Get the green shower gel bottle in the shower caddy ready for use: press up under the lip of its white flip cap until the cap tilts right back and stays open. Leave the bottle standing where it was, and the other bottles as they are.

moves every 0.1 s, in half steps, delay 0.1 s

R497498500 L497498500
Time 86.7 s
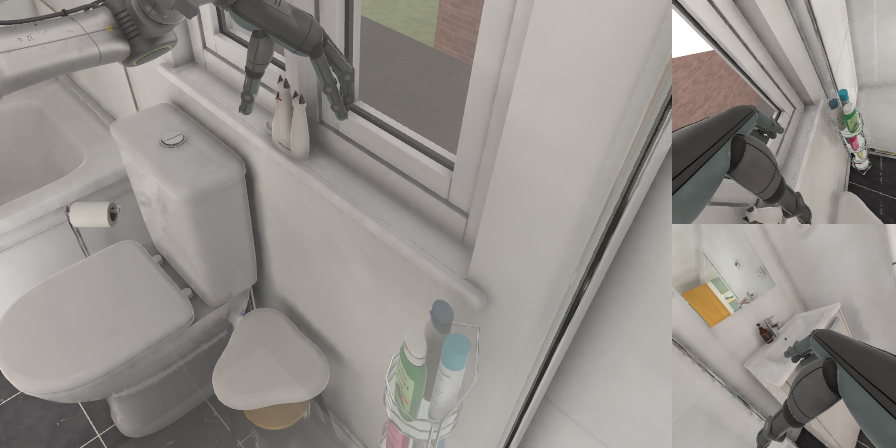C544 R434658154585538463462495408114t518487647i525624648m505625649r485625645l467623622e318648179 L485604421500600500400500505114t518513647i525376648m505376649r485375645l467377622e415600477

Lt508496502i500496499m500499500
Lt544469501i502482492m500489498r500495499l500499500
Lt568433484i504466480m500473495r498486495l497495497
Lt558404460i506461471m500459486r496466483l492488492
Lt510400445i505473477m501458476r495466480l488481484
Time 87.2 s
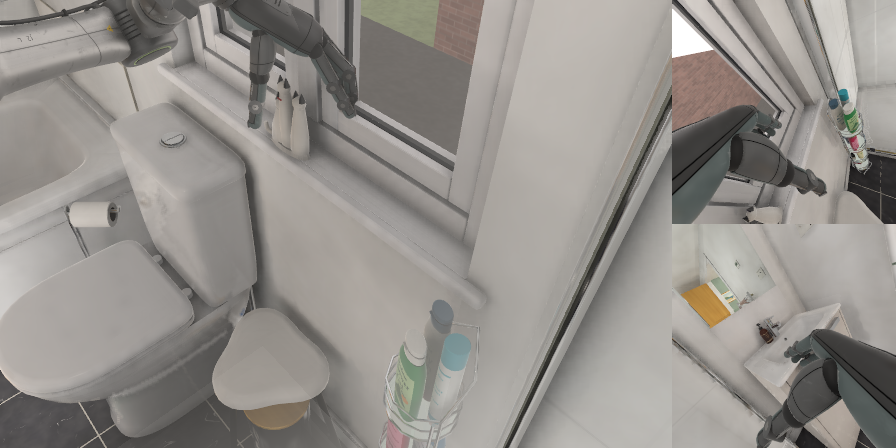C544 R434658154585539463462495408114t518487647i525624648m505625649r485625645l467623622e318648179 L485604421500600500400500505104t564482647i527358640m505362647r485368643l466376622e415600477

Lt477429457m501478485r496473479l489481481
Lt478467480i501494494m500488489r498489490l495493493
Lt490491495i499499499m500496496l498498497
Lt499509508i491527521m499527517r500512511l500504503
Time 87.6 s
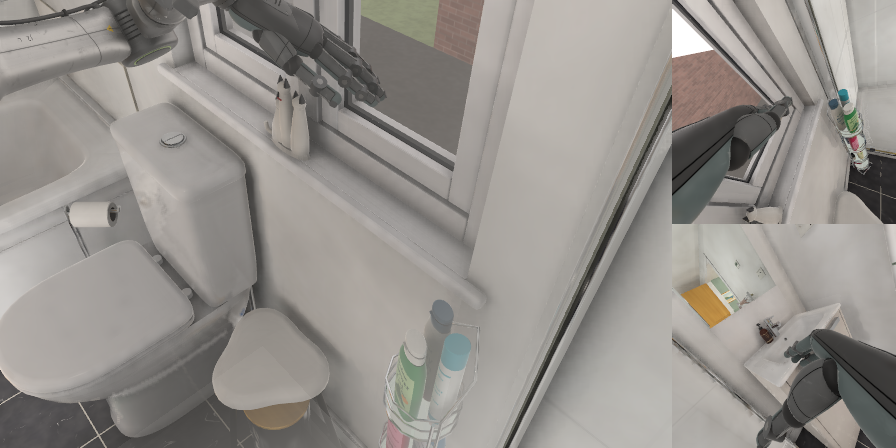C544 R434658154585539463462495408114t518487647i525624648m505625649r485625645l467623622e318648179 L485604421500600500400500505035t571380590i532332619m505321625r479331619l453356604e415600477

Lt492526515i488568534m499586521r503566524l503530518
Lt479542513i491596525m501617481r507610494l513575509
Lt465551500i497575507m503588445r508597452l518589472
Lt467540492i501538497m502537451r507549439l513558448
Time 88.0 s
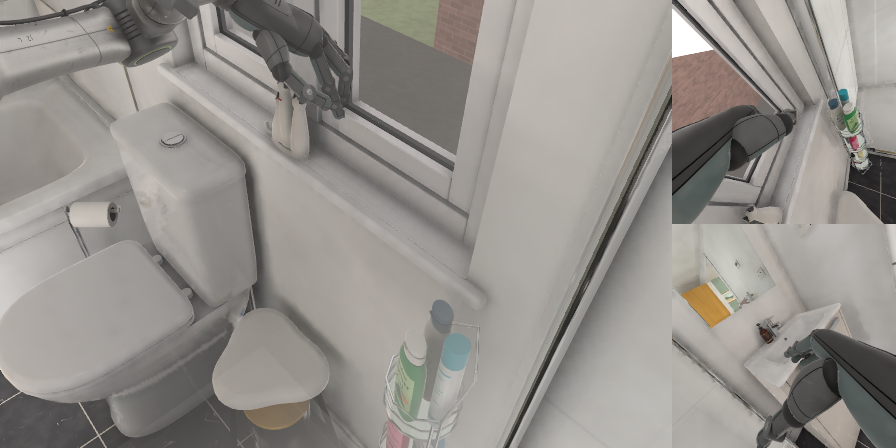C544 R434658154584539463462495408114t518487647i525624648m505625649r485625645l467623622e318648179 L485604421500600500400500505000t560404606i519398653m505411642r482404641l460395625e415600477

Lt479525492l509518458
Lt491510496i501504499l503501484
Lt494503496m501501495r500500496l501500495
L498504491503504497500t497502497
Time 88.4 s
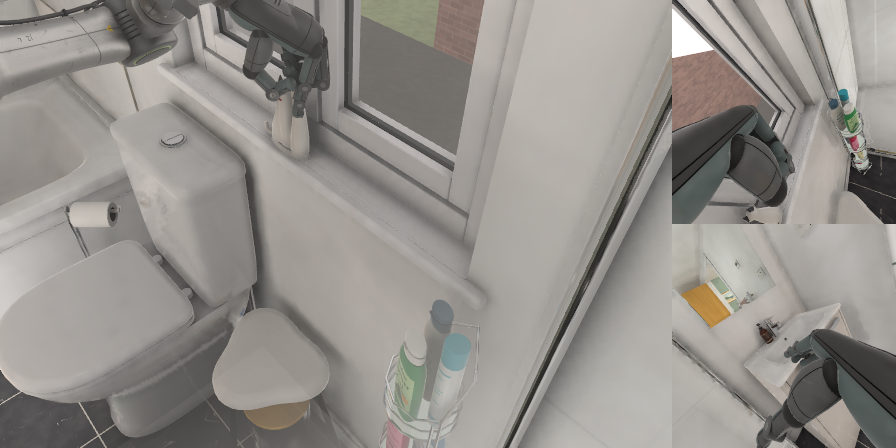C544 R434658154584539463462495408114t518487647i525624648m505625649r485625645l467623622e318648179 L485604421500600500400500505000t528446599i520441649m507448593r489453580l473454573e415600477

L500512474508510494500i500502499m500500496
L500524453515518487500t499500498
L502534433520524481500
R500500500 L503540422523528478500i500501500
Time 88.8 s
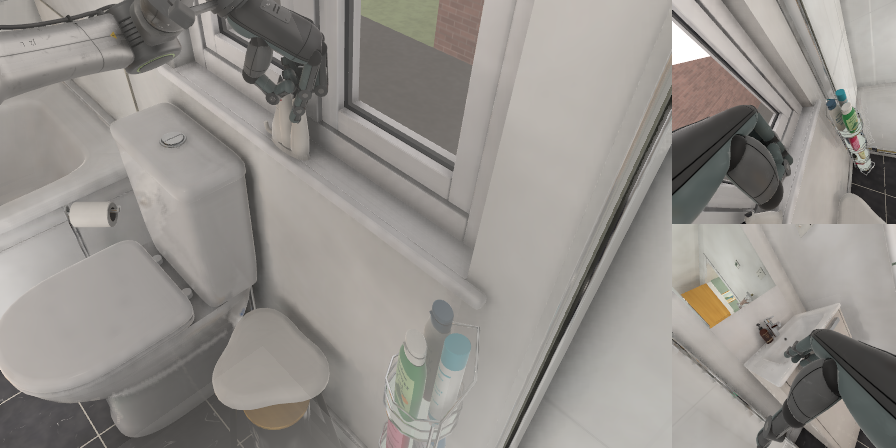C544 R433658154584539463462495408114t518487647i525624648m505625649r485625645l467623622e318648179 L485607417504600505401503511000t525448596i521443648m507448588r488452579l474454571e419608472

L505544418525530477500i500500501
L505546418526532478500
L505546418526532478500
L505548418526532478500
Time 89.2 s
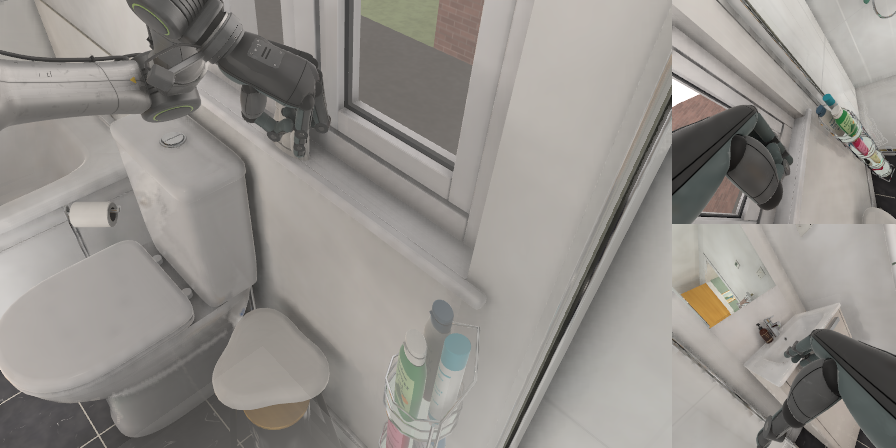C544 R434658154584539463462495408114t518487647i525624648m505625649r485625645l467623622e318648179 L487613406517597515404512527000t525447595i521444648m507448588r488452579l474454571e426622460

L506548420528530477500
L509550420528530477500
L510552421528530477500
L511554423528532477500
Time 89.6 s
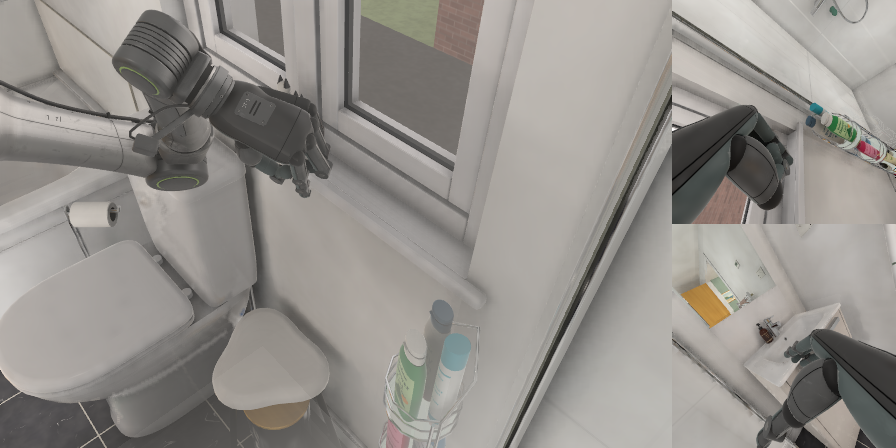C544 R434658154584539463462495408114t518487647i525624648m505625649r485625645l467623622e318648179 L489620394532591525413519545000t525447595i521444648m507448588r488452579l474454571e430643438

L511554426528532477500
L514554429528532477500
L515556430526532475500
L519558432526532475500
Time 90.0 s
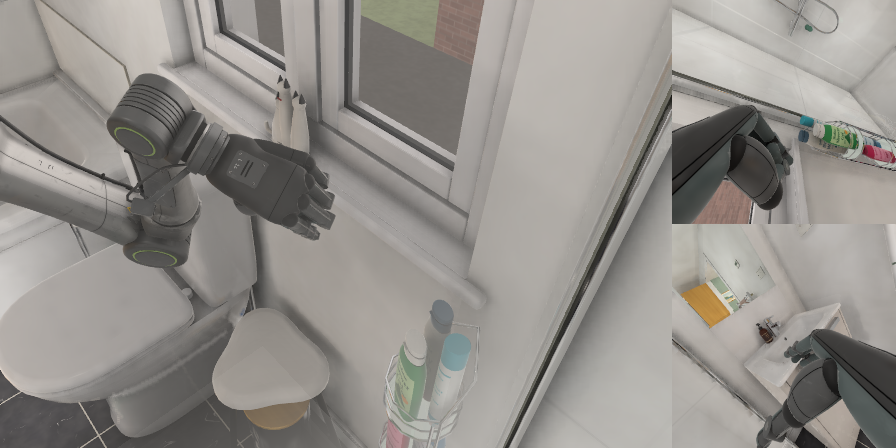C544 R434658154584539463462495408114t518487647i525624648m505625649r485625645l467623622e318648179 L492629381548582531425520563000t525447595i521444648m507448588r488452579l474454571e424662412

L522560435526532475500
L524562438526532475500
L528564443526532475500
L532566448526532475500
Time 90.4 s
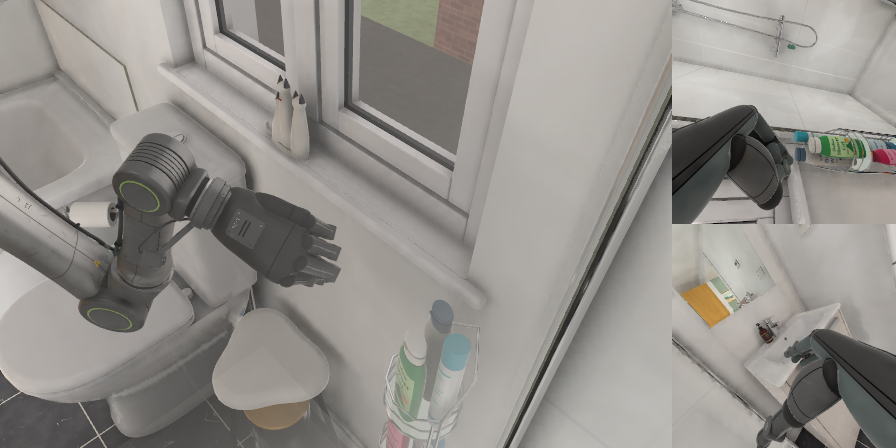C544 R434658154584539463462495408114t518487647i525624648m505625649r485625645l467623622e318648179 L496638370563570532440519578000t525447595i521444648m507448588r488452579l474454571e410674391

L537566454526532475500
L539564462525530477500
L539558472522528479500
L536548483517522483500
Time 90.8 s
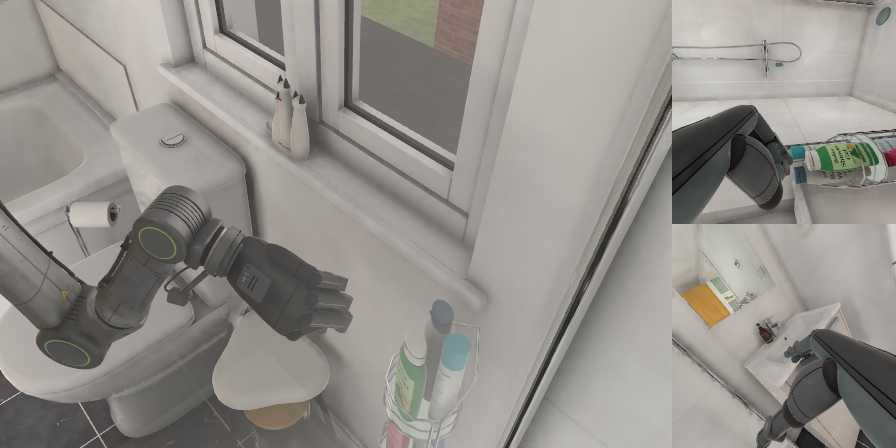C544 R434658154584539463462495408114t518487647i525624648m505625649r485625645l467623622e318648179 L503648362577557530456513589000t525447595i521444648m507448588r488452579l474454571e398679380

L526534491513518487500
L519522497506512492500
L508512501503508495500
L504504502
